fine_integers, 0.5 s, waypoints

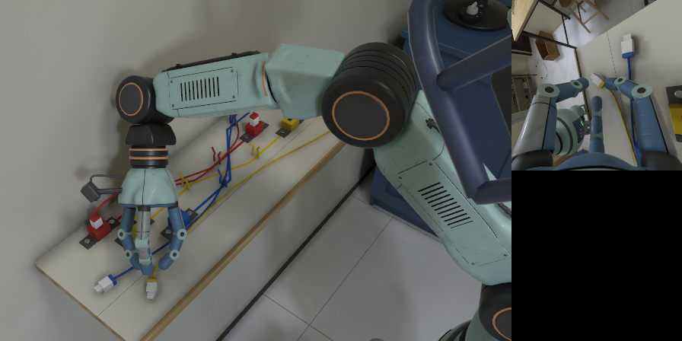R 469 239 44, -36 55 -75, 41 -63 -66, 28, tips 0 -22 146, 19 11 146, -19 11 147. Base. Camera 65 558 728, 39 -60 -70, -84 -55 0
46905,23907,4352,-23327,-6990,2656,2811,0,-2235,14624,1891,1119,14642,-1899,1080,14666,0,0,0

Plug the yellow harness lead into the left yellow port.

46841,23881,1553,-23321,-6999,2653,2675,0,-2165,14627,1844,1044,14633,-1852,1107,14656,7,1,0
